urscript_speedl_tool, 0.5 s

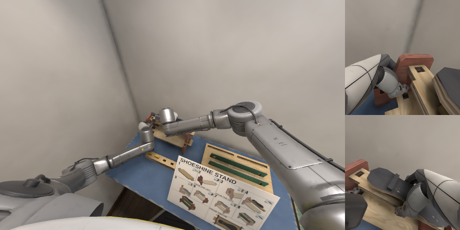R -24 625 531, -13 99 6, 42 0 91, 52, tips 13 16 134, 25 84 135, 6 84 135, -11 85 131. L -175 698 586, 34 70 63, 89 -2 -45, 10, tips 16 -34 134, 25 -60 136, 7 -60 135, -10 -60 131. Base. Camera 804, 0 71 70, 100 0 0

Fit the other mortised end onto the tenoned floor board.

speedl(in_tool([0.000, 0.000, 0.000, 0.00, 0.00, 0.00]), a=5) # right
rq_move(164) # right
set_thumb([0.000, 0.000, 0.000]) # right
set_index([0.000, 0.000, 0.000]) # right
set_middle([0.000, 0.000, 0.000]) # right
set_ring([0.000, 0.000, 0.000]) # right
speedl(in_tool([0.003, 0.023, -0.005, 0.02, -0.01, 0.00]), a=5) # left
rq_move(255) # left
set_thumb([0.004, -0.017, -0.010]) # left
set_index([-0.002, 0.011, -0.005]) # left
set_middle([0.000, 0.006, -0.003]) # left
set_ring([-0.001, 0.002, -0.001]) # left
set_base([0.000, 0.000, 0.000])
